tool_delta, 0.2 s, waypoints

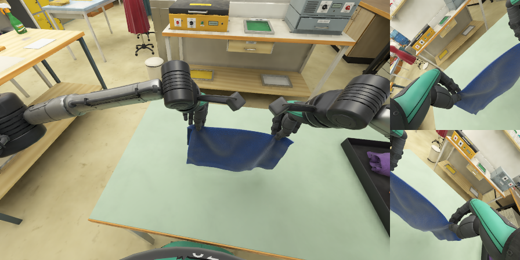R 230 351 294, 0 100 0, 4 0 100, 0, tips 16 38 125, 22 52 126, 8 51 126, -13 47 122, -28 48 110. L 10 351 332, -1 100 0, -27 -1 -96, 0, tips 16 -37 125, 22 -53 126, 5 -52 126, -12 -47 122, -27 -49 109. Base. Head 9 46. Camera 1383, -1 75 66, 100 1 0

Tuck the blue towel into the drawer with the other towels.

R500500500500500501500t504540478i497477488m496487493r500500500 L500500500500500500499t505459477i497524488m500512493r500499499l500500500 B462486499 E497502
